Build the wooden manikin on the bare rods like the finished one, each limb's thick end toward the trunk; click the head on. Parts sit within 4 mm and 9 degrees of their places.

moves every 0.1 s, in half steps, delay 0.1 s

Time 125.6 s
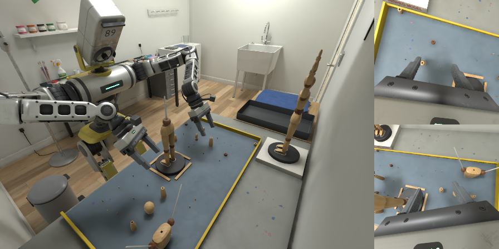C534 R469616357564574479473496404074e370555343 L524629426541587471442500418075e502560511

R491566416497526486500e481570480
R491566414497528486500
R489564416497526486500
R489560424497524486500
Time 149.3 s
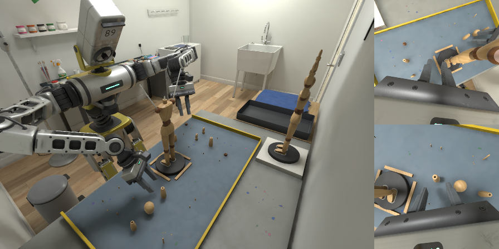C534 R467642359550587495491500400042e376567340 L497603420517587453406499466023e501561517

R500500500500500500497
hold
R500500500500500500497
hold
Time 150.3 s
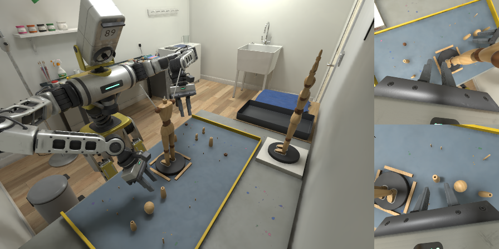C534 R468644359550587495491500400036e378568341 L497604420517587453406499466023e501561517

R528546497
R528546497
R524542498
R520534499
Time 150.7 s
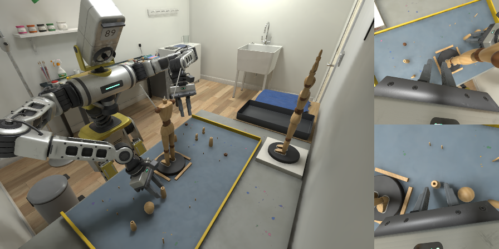C534 R474653359550587496491500400036e386573341 L497603420517587453406499466023e501561517

R514524499
R506512499
R502502500
hold
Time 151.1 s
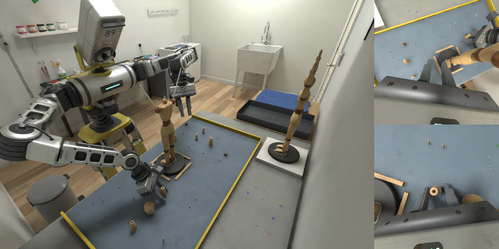C534 R476658358550587496491500400036e388575342 L497603420517587453406499466023e501561517

R500500500500500500464
hold
hold
hold
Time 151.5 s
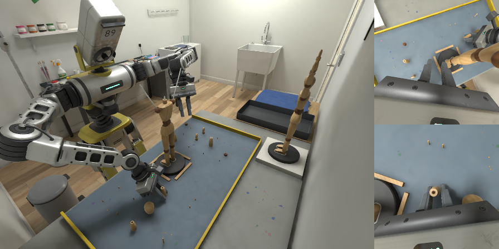C534 R476658358550587496491500400020e388575342 L497603420517587453406499466023e501561517

hold
hold
R500482500
R500460500e492472500
R497434503502498500500e481462499
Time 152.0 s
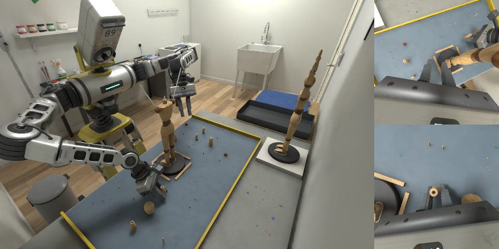C534 R476653358550586495491500400020e387572342 L497604420517587453406499466023e501561517

R494418508503496497500e470462497
R487406514507496494500e453462495
R482400521510494491500e445468495
R483396523512492489500e444472497
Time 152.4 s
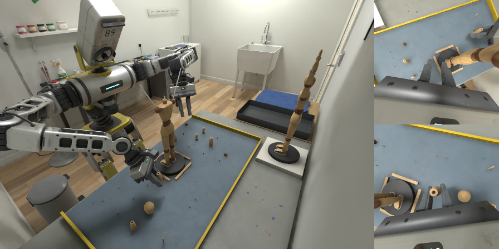C534 R473633361554584501494505400020e378565341 L497604420517587453406499466023e501561517

R482398521512492491500
R482398521512492491500
R481396521510492489500
R481396521510492489500
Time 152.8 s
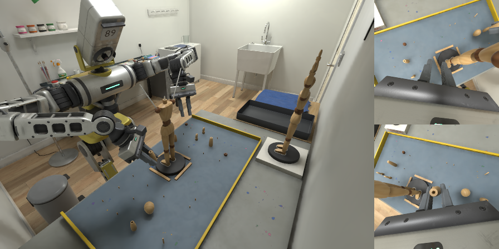C534 R470613365559580511500513401020e369561341 L497604420517587453406499466023e501561517

R482398521512492491500e466484504
R482398521512490491500e470484505
R482396521510492489500e475486506
R481398521510492489500e479486507
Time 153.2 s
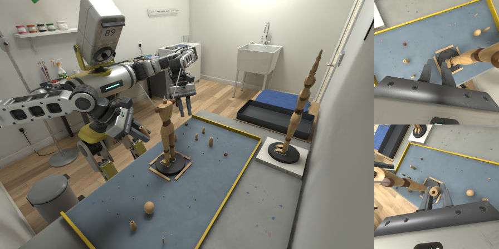C534 R465587371565573522508522403020e360557342 L497604420517587453406499466023e501561517

R481398521512492491500
R482396521512492491500 L500498500
R482398521512492491500
R482406521510492491500
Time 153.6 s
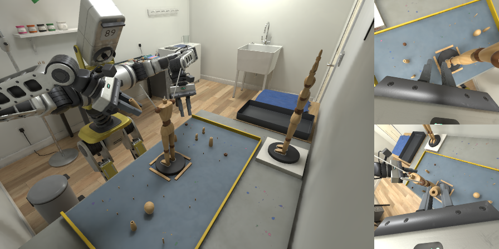C534 R461565375568566532516529406020e357554344 L497603420517587453406499466023e501561517

R483416516508494492500
R489436513506496492500
R494458508505496495500
R497480503
